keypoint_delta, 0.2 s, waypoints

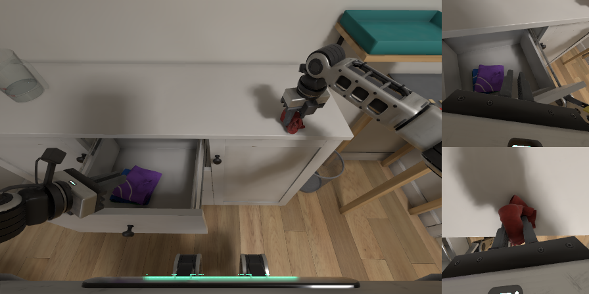R 230 428 413, -2 100 9, 98 0 18, 27. L -264 425 208, 36 67 65, 87 0 -49, 12. Base. Head 0 54. Camera 1252, 0 81 58, 100 0 0

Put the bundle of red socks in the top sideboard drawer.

R500503500505500501496500499 L500500500 B500500500
